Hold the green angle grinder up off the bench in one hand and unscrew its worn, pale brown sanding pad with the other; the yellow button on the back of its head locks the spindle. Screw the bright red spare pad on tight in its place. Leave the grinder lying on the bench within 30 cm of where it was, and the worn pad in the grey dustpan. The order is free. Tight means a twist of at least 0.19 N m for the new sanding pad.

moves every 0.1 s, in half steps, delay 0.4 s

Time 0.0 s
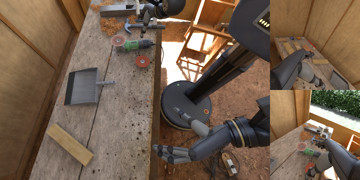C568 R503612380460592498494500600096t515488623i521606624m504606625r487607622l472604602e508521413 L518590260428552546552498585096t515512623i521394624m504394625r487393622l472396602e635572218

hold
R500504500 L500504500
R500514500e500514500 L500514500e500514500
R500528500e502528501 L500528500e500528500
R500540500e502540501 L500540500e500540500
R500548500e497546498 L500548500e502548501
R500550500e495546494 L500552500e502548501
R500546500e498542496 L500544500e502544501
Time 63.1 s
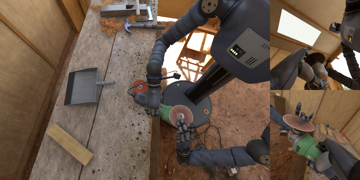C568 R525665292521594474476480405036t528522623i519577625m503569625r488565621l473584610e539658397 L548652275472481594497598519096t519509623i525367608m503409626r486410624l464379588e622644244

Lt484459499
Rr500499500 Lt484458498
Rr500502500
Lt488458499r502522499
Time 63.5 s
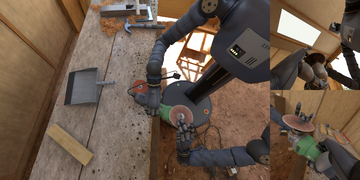C568 R524665292521594474476479405036t528522623i519577625m503569625r488565621l473584610e539658397 L548652275473482594498598518096t514509623i525367608m503409626r485410623l464379588e622644244

R504488501498498499500 L502498504499492502500t490458499m501520497
R505486504498502499500r500495499 L504498505497480500500t493458500
R508486506500506500500r500493498 L508498506497466500500t494459500
R510486507500508500500r500495499 L512496507496456502500t496459500e573504480
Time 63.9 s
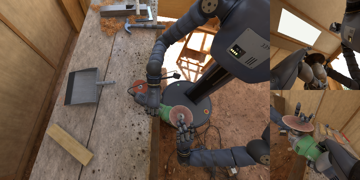C568 R524665292520594473475479405036t528522623i518577625m503569625r488566621l473584610e539658397 L549652275473482594499598519096t510509623i525367608m503409626r485409623l464379588e622644244

R510488507500508500500r500501500 L512496507496454502500t498459501e574506486
R506490509500508500500 L510498507499456502500t499459501r502521498e566510495
R504492508500506500500 L508498506499468502500t499459501r502520498e547510501
Rr500496499 Lt499459501
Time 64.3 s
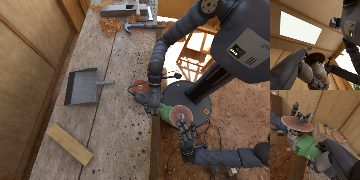C568 R525664293519594472470479407036t527522623i519577625m503569625r487565621l473584610e541659398 L549652276453484587496599515096t511509623i525367608m502410626r484410624l464379588e634645240

L503498500502496501500t495460501
R498492503 Lt492459500
Rt499550474r500501500 Lt490459500
R499492504497500500500r500503501 L506498502502492501500t488459499
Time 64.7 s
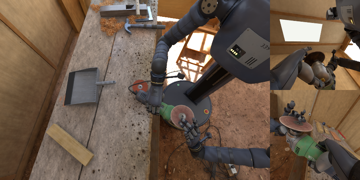C568 R526664294518594472466479408034t525523623i520577625m503568625r488566621l473584610e542660398 L550652277435486575492599512096t515509623i525367608m502410626r484411624l464379588e644646239

R501492506496502502500 L509498504504484505500t487458499
R500492507496502502500m501487495r501498499 L511498506504478508500t488458499
R500494507496502502500 L509498504504476508500
R500496507494502501500 L509498504504474508500t493457500r502519498
